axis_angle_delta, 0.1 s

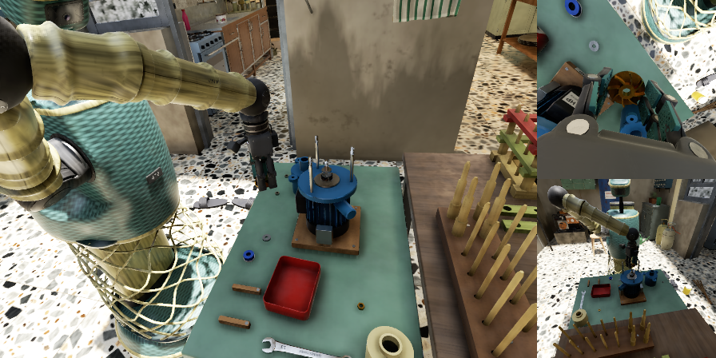R 534 86 136, -1 0 -100, -65 76 0, 55. Camera 891 -493 597, -42 71 -57, 89 43 -13

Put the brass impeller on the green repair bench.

position: -0.1 0.0 -6.4; rotation: 0.55 -0.84 -0.01 0.3; gripper: 4.9
